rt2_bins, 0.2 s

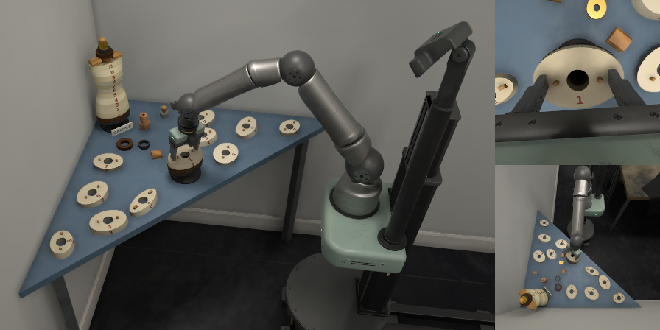R 619 -104 103, 12 -12 -99, -72 -70 0, 81. Base. Camera 352 1249 1364, 3 -72 -69, -99 -9 6

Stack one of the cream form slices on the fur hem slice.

0 128 128 132 128 128 128 67 128 128 128
